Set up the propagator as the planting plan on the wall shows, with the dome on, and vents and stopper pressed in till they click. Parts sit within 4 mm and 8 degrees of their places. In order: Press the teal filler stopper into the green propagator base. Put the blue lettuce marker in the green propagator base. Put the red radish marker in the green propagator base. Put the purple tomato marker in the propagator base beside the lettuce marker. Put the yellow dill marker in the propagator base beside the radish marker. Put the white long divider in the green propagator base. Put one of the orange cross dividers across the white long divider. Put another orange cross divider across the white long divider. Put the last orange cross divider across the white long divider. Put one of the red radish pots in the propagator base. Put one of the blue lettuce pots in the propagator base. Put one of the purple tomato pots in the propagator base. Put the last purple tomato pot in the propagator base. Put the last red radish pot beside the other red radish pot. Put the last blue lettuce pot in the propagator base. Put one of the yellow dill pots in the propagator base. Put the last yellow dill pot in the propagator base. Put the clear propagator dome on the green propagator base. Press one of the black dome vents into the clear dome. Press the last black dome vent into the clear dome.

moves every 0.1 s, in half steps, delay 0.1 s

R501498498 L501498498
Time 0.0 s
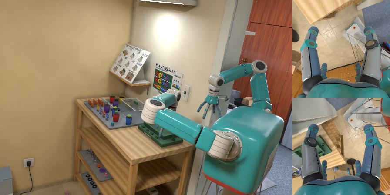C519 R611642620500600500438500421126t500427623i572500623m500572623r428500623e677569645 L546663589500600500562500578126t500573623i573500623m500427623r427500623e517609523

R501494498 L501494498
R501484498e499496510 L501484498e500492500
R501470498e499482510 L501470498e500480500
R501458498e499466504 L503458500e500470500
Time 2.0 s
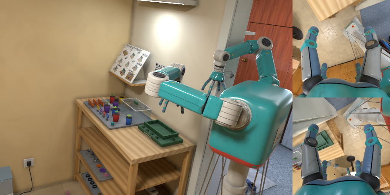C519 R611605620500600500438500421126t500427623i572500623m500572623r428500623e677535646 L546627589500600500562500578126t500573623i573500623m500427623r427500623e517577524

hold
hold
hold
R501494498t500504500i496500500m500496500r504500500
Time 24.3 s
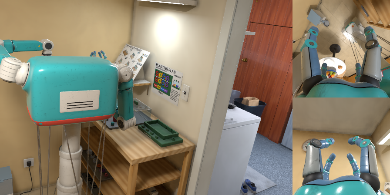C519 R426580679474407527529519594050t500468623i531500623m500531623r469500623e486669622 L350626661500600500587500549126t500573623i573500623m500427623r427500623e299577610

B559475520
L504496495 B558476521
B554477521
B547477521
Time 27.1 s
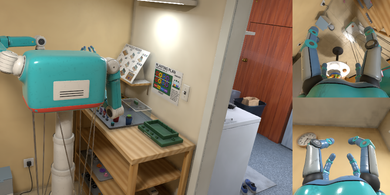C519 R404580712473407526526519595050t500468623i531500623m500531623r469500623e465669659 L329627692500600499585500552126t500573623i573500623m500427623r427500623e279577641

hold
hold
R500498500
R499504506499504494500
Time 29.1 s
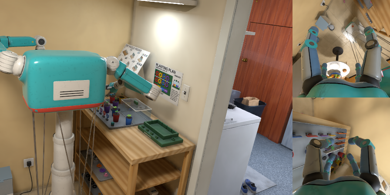C519 R445664732444567549510447584050t500468623i532500623m500531623r468500623e523627653 L329627692500600499585500552126t500573623i573500623m500427623r427500623e279577641

R608528442472460426500e528410524
R598512444471460437500e520420524
R584500447471464447500e512434524
R570492455473468457500e506444525
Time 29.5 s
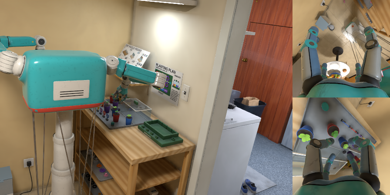C519 R468670719478595520461473588050t500468623i532500623m500532623r468500623e530607657 L329627692500600499585500552126t500573623i573500623m500427623r427500623e279577641

R553488463476472467500e504454524
R539488472482478475500
R525490482488486484500
R512494491494494493500
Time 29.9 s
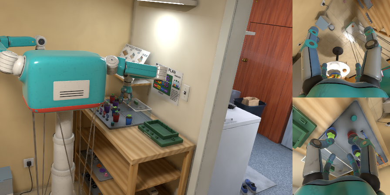C519 R479668712498600502441497581050t500468623i532500623m500532623r468500623e531597661 L329627692500600499585500552126t500573623i573500623m500427623r427500623e279577641

hold
R502498500500500498500
hold
R500498500500500500500
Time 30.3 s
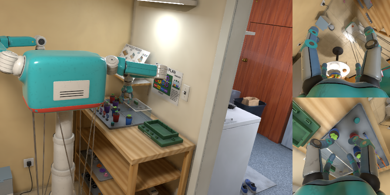C519 R480668711500600500440500580050t500468623i532500623m500532623r468500623e531595662 L329627692500600499585500552126t500573623i573500623m500427623r427500623e279577641

R490498494t500501500i498500500m500498500r502500500
R474498484t500507498i490500497m500490497r510500497e498526500
R453512476t500502500i498500500m500498500r502500500e493542514
R433540470500500502500t500508498i490500497m500490497r511500497e486542538
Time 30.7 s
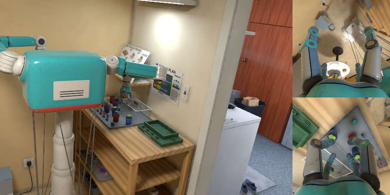C519 R476669709500600500440500580042t500472622i527500622m500527622r473500622e531598662 L329627692500600500585500552126t500573623i573500623m500427623r427500623e279577641

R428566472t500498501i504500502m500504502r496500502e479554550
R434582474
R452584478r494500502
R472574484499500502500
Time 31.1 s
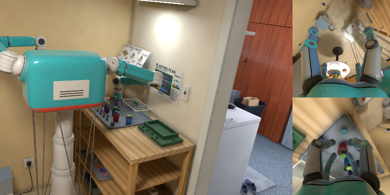C519 R462684704500600500440500580043t500472623i528500623m500528623r472500623e526610671 L329627692500600499585500552126t500573623i573500623m500427623r427500623e279577641

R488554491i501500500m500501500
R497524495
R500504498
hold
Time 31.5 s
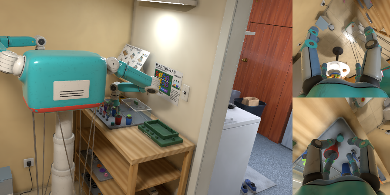C519 R460694702500600500440500580046t500471623i530500623m500530623r471500623e523621671 L329627692500600499585500552126t500573623i573500623m500427623r427500623e279577641

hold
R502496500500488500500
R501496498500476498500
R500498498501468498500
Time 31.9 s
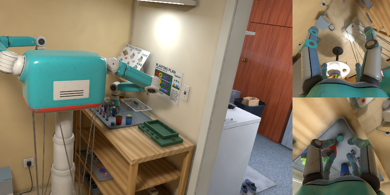C519 R460694702500600500435500576046t500471623i530500623m500530623r471500623e523620671 L329627692500600499585500552126t500573623i573500623m500427623r427500623e279577641

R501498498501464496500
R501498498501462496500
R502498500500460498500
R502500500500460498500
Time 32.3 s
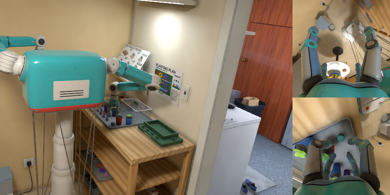C519 R460694702503600501417502556046t500471623i530500623m500530623r471500623e523617675 L329627692500600499585500552126t500573623i573500623m500427623r427500623e279577641

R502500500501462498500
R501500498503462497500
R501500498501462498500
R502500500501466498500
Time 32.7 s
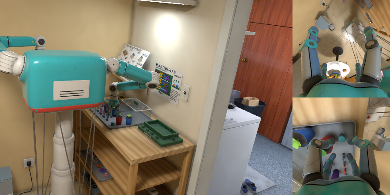C519 R461694702504600503405504530046t500471623i530500623m500530623r471500623e522614679 L329627692500600499585500552126t500573623i573500623m500427623r427500623e279577641

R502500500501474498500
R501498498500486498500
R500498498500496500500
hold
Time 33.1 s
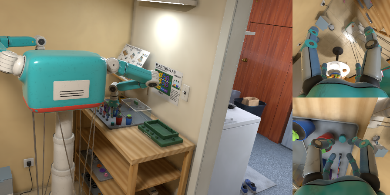C519 R461695702506600504401505514046t500471623i530500623m500530623r471500623e522613681 L329627692500600499585500552126t500573623i573500623m500427623r427500623e279577641

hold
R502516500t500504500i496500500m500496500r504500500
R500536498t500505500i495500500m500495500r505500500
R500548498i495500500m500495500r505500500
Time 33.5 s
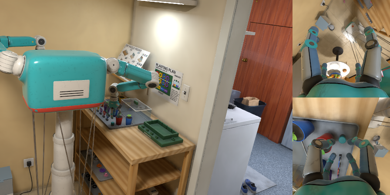C519 R461697702505600504401505514042t500473623i528500623m500528623r472500623e522614681 L329627692500600499585500552126t500573623i573500623m500427623r427500623e279577641

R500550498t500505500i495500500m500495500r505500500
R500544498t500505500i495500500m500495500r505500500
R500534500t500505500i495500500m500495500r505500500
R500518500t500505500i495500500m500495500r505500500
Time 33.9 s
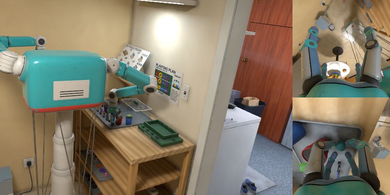C519 R461708702505600504401505514030t500479623i523500623m500523623r478500623e520622678 L329627692500600499585500552126t500573623i573500623m500427623r427500623e279577641

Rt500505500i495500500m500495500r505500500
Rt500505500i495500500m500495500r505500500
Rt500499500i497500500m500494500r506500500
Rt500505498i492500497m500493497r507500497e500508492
